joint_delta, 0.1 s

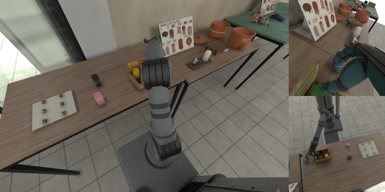R joints 9 27 -24 85 -18 34 84, 554 -301 135, 45 3 -89, 1 -100 -3, 56, tips 13 5 104, 18 73 105, 3 74 106. Torso joints 430. Base. Camera 4 121 594, 52 -30 -80, -50 -86 0

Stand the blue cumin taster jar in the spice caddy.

R618578541400563479396499t500500500i500500500m500500500 B500500500
